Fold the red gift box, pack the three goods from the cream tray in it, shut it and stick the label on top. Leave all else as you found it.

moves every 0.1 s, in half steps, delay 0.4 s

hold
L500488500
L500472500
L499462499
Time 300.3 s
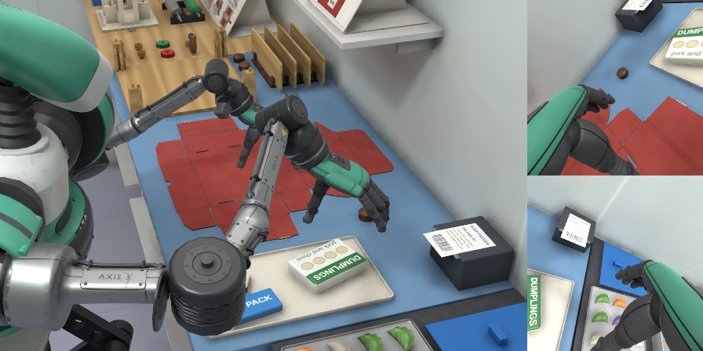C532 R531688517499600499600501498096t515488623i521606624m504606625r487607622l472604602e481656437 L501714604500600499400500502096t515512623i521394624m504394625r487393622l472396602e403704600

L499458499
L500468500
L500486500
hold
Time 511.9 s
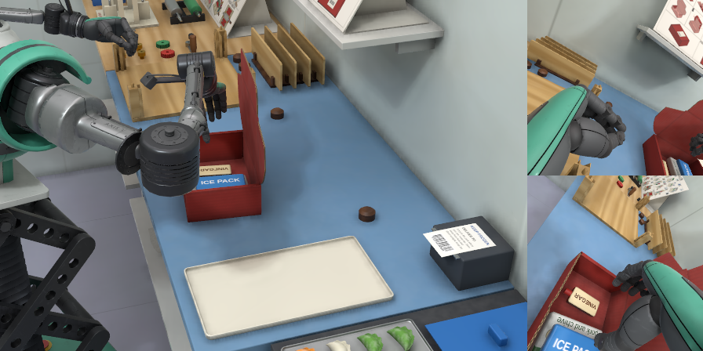C532 R466703630510599501496500600073t515503624i521591625m504591625r487591621l473592608e461659519 L414690712562531428423507437000t515459624i521449626m504451625r487449622l472447609e288662704

R476466565
R484478541
R493492515
R499498501
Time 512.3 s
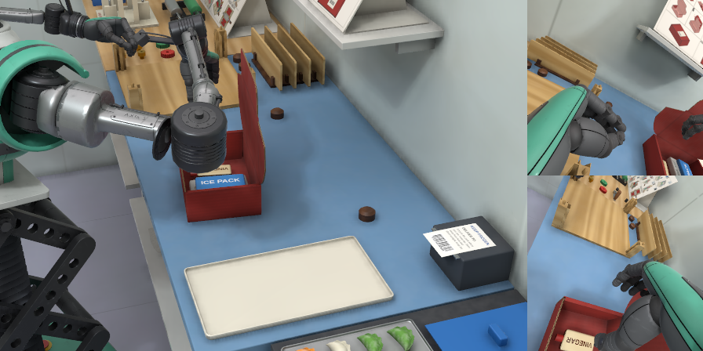C532 R459693649500600500508500600073t515503624i521591625m504591625r487591621l473592608e471662541 L414690712562531428423506437000t515459624i521449626m504451625r487449622l472447609e288662704

hold
hold
B500501497
B499503487
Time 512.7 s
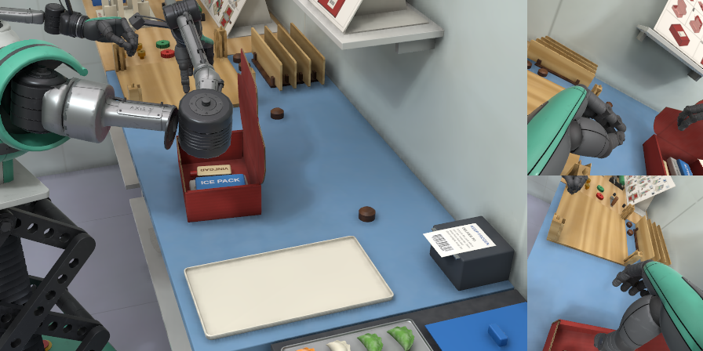C532 R456689657500600499509501600073t515503624i521591625m504591625r487591621l473592608e473661552 L414690712562531428423507437000t515459624i521449626m504451625r487449622l472447609e288662704

B497505472
B496508458
B495510446
B495512437
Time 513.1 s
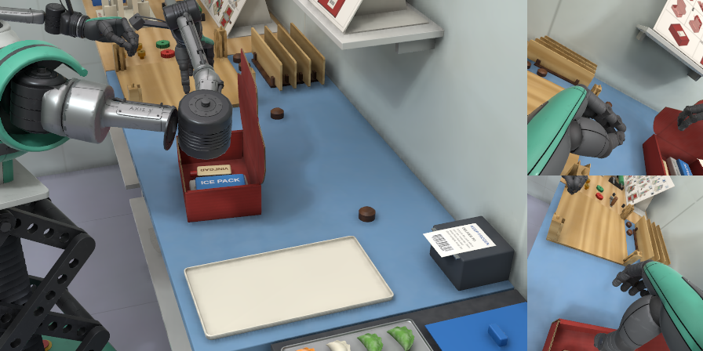C532 R456689656500600500510500600073t515503624i521591625m504591625r487591621l473592608e473661552 L415690711561531427422507437000t515459624i521449626m504451625r487449622l472447609e288662704

B494513431
B494514428
B494514428
B494514431
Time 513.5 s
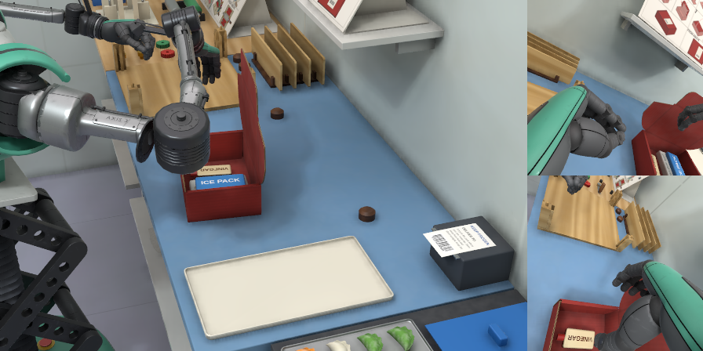C532 R460689643500600500523500597073t515503624i521591625m504591625r487591621l473592608e464661540 L427690704551531420415507448000t515459624i521449626m504451625r487449622l472447609e298662713

B494512437
B495510446
B497508458
B498506472
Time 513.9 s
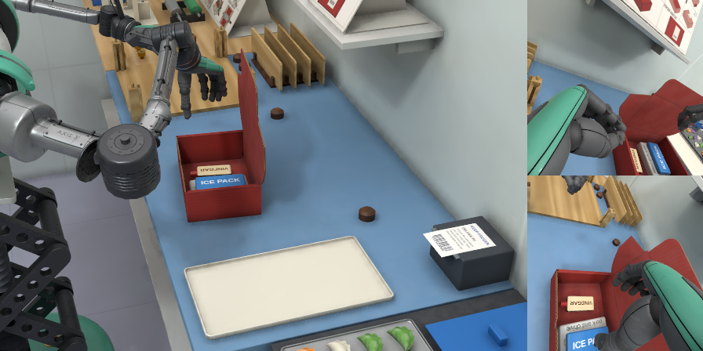C532 R463689623500600500544500590073t515503624i521591625m504591625r487591621l473592608e445661521 L443690689532531411405507468000t515459624i521449626m504451625r487449622l472447609e320662725

B499503486
hold
hold
R507480504 L513506510
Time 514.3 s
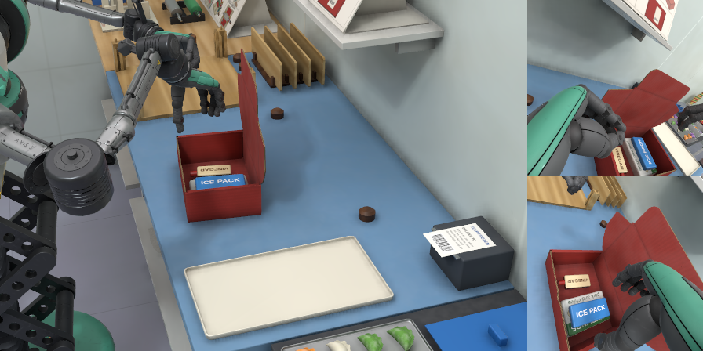C532 R462689608500600500557500582073t515503624i521591625m504591625r487591621l473592608e427661510 L452690677519531407402507483000t515459624i521449626m504451625r487449622l472447609e337662732

R517458514 L529514524e517544495
R525438523 L548520532499498501500e531574486
R531424529 L562528532499498504500e548578481
R534416529 L573524524500498503500
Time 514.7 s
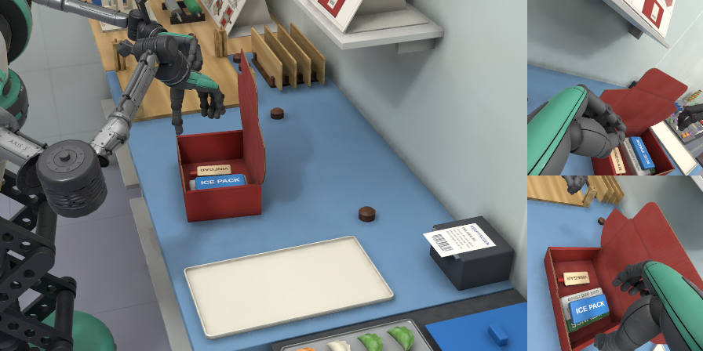C532 R462689607500600500558500582073t515503624i521591625m504591625r487591621l473592608e424661508 L453690676517531407402507484000t515459624i521449626m504451625r487449622l472447609e340662733

R535418527 L575518514500498503500
R546428528 L565512507501498501500
R556444526 L549506502
R558470519 L525502500
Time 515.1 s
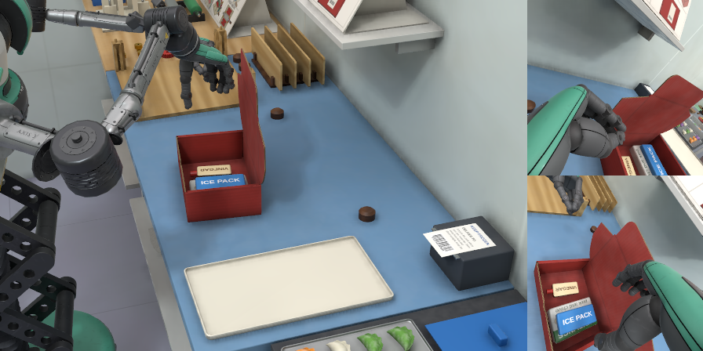C532 R468674612500600500558500582073t515503624i521591625m504591625r487591621l473592608e429657515 L465695683517530406401505483000t515459624i521449626m504451625r487449622l472447609e347675730

R549492513
R528500506
R508500500
hold
